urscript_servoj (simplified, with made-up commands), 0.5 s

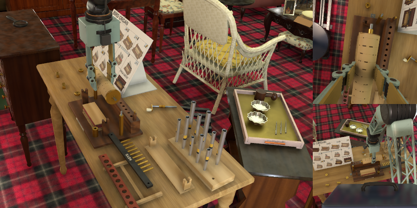R joints 0 31 118 -2 30 -88, 692 -6 995, 1 -2 -100, 100 0 1, 50. Torso joints 154. Camera 295 -1013 1648, 44 69 -57, 86 -50 7
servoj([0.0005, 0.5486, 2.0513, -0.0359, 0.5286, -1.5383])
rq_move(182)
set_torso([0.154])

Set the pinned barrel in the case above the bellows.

servoj([-0.0580, 0.6572, 2.1101, 0.0039, 0.3719, -1.5063])
rq_move(189)
